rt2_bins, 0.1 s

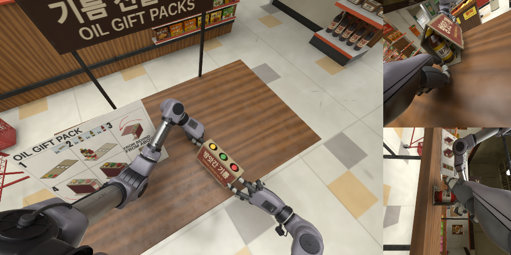R 431 -118 45, 72 47 -51, -37 88 29, 0, tips 57 103 74, 31 145 93, 5 41 64, -20 143 100, -27 36 54. L 490 162 -4, -3 -18 -98, -6 98 -18, 0, tips 33 -78 94, 27 -112 121, 5 -40 64, -11 -37 59, -27 -36 55. Base. Head 30 62. Camera 217 32 713, 41 23 -88, 50 -87 0

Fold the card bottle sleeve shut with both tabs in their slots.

0 130 127 129 121 116 128 255 128 128 128 128 128 128 128 128 128 128 128 128 128 128 128 128 128 128 128 128 128 255 128 128 128 128 128 128 128 128 128 128 128 128 128 128 128 128 128 128 128 128
